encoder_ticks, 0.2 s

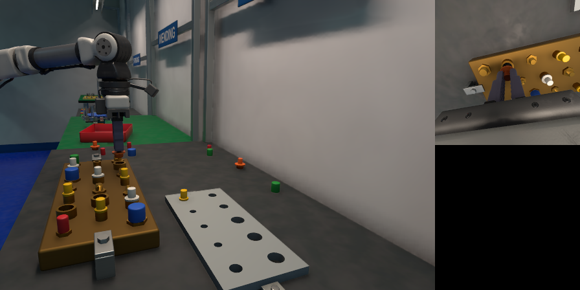R joints -89 96 76 127 76 96 143, 577 154 92, 1 -1 -100, -4 -100 1, 12. Torso joints 584. Base. Camera 492 -553 256, 44 87 -23, 90 -44 3
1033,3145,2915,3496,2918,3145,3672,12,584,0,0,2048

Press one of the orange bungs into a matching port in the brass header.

1033,3145,2915,3496,2918,3145,3671,0,584,0,0,2048
